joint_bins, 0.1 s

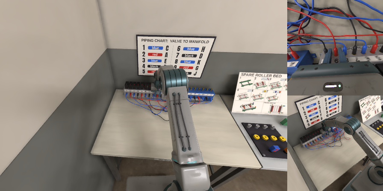R joints -5 53 -6 72 5 44 5, 739 18 54, 20 -2 -98, 11 99 0, 21. Torso joints 508. Base. Camera 8 148 707, 75 -2 -67, -2 -100 0

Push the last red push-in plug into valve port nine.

129 122 128 125 128 138 127 142 128 128 128 128
